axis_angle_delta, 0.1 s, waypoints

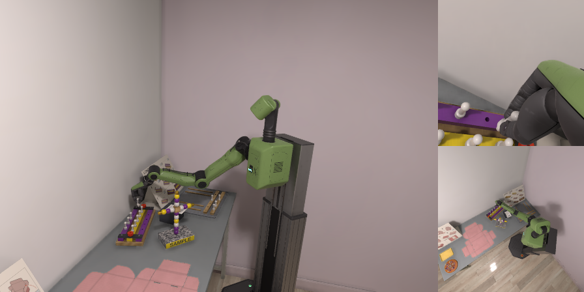R 630 -433 130, -1 1 -100, 70 -71 -1, 0, tips 15 38 124, 16 57 125, 7 46 62, -10 44 55. Base. Camera 892 1052 895, -45 -85 -26, -89 45 6

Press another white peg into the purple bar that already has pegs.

position: 1.8 -0.8 -0.4; rotation: -0.12 -0.25 0.96 1.8; thumb: 0.2 1.1 -0.3; index: 0.2 -1.1 -0.4; middle: 0.0 -0.1 0.1; ring: 0.0 0.0 0.0
base: 0.0 0.0 0.0
